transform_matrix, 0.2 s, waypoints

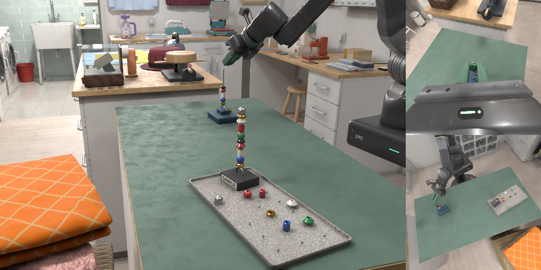R 477 -376 211, 15 -76 -63, -98 -20 0, 17. Base. Camera 1128 736 407, -42 -84 -34, -89 45 0
matrix: 0.123 -0.981 0.152 0.477 -0.619 -0.195 -0.761 -0.376 0.776 -0.001 -0.631 0.211; gripper: 0.017
base: 0.000 0.000 0.000

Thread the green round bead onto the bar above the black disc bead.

matrix: 0.123 -0.981 0.152 0.478 -0.619 -0.195 -0.761 -0.384 0.776 -0.001 -0.631 0.210; gripper: 0.000
